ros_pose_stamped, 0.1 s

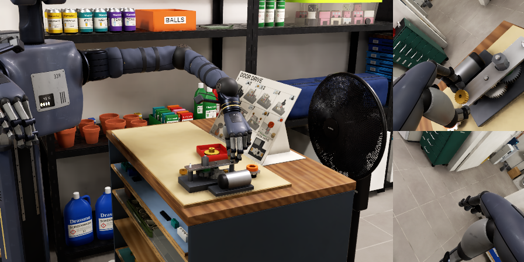R 454 -353 306, 0 0 -100, 100 0 0, 96, tips 15 -12 123, 21 106 124, 4 106 125, -13 107 122, -28 104 102. L 586 308 93, 0 1 -100, -77 64 1, 31, tips 15 -24 124, 24 -70 125, 7 -70 125, -10 -41 65, -21 -39 60. Base. Camera 1283 -882 590, -55 78 -29, 82 58 0
right_pose: {position: {x: 0.4539, y: -0.3532, z: 0.3058}, orientation: {x: -0.707, y: -0.707, z: 0.000, w: 0.000}}
right_gripper: {position: 0.0960}
right_thumb: {thumb_x: 0.0149, thumb_y: -0.0120, thumb_z: 0.1231}
right_index: {index_x: 0.0211, index_y: 0.1056, index_z: 0.1242}
right_middle: {middle_x: 0.0039, middle_y: 0.1063, middle_z: 0.1253}
right_ring: {ring_x: -0.0125, ring_y: 0.1067, ring_z: 0.1216}
right_little: {little_x: -0.0282, little_y: 0.1044, little_z: 0.1022}
left_pose: {position: {x: 0.5856, y: 0.3076, z: 0.0931}, orientation: {x: -0.425, y: 0.905, z: 0.005, w: 0.002}}
left_gripper: {position: 0.0312}
left_thumb: {thumb_x: 0.0151, thumb_y: -0.0239, thumb_z: 0.1240}
left_index: {index_x: 0.0236, index_y: -0.0701, index_z: 0.1253}
left_middle: {middle_x: 0.0066, middle_y: -0.0702, middle_z: 0.1255}
left_ring: {ring_x: -0.0100, ring_y: -0.0406, ring_z: 0.0654}
left_little: {little_x: -0.0214, little_y: -0.0390, little_z: 0.0596}
base: {forward: 0.0000, left: 0.0000, turn_left: 0.000}

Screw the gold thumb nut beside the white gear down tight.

right_pose: {position: {x: 0.4542, y: -0.3533, z: 0.3059}, orientation: {x: -0.707, y: -0.707, z: 0.000, w: 0.000}}
left_pose: {position: {x: 0.5862, y: 0.3067, z: 0.0941}, orientation: {x: -0.550, y: 0.835, z: 0.002, w: 0.005}}
left_gripper: {position: 0.0315}
left_thumb: {thumb_x: 0.0152, thumb_y: -0.0238, thumb_z: 0.1240}
left_index: {index_x: 0.0236, index_y: -0.0702, index_z: 0.1254}
left_middle: {middle_x: 0.0066, middle_y: -0.0703, middle_z: 0.1255}
left_little: {little_x: -0.0210, little_y: -0.0391, little_z: 0.0589}
base: {forward: 0.0000, left: -0.0001, turn_left: 0.000}
